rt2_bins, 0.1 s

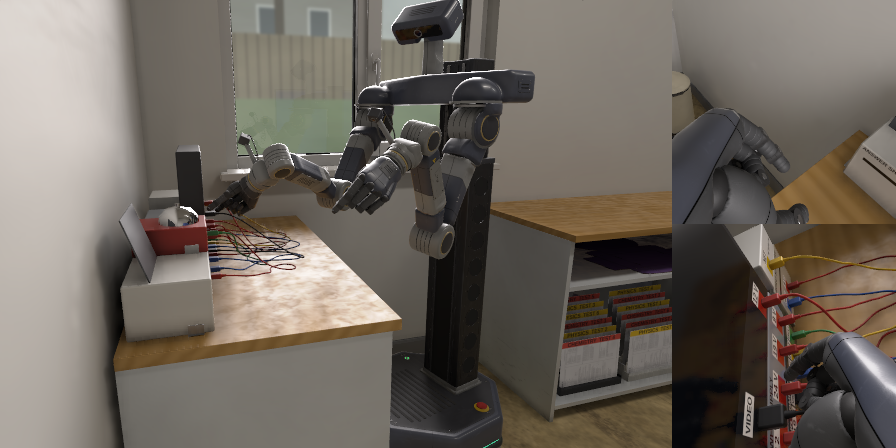R 645 -160 930, 79 -29 -54, -49 -83 -27, 48, tips 15 4 124, 15 89 125, 7 44 74, -10 40 66, -22 39 59. L 526 266 995, 56 -47 -68, -65 -76 -1, 18, tips 15 -24 124, 15 -71 125, 6 -43 74, -10 -40 66, -21 -39 60. Base. Camera 1021 1032 1175, -52 -82 -23, -84 54 0

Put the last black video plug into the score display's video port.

0 115 132 136 128 128 128 127 128 130 128 128 128 128 128 128 128 128 128 128 128 128 128 128 128 128 128 128 128 206 128 128 128 128 128 128 128 128 128 128 128 128 128 128 128 128 128 128
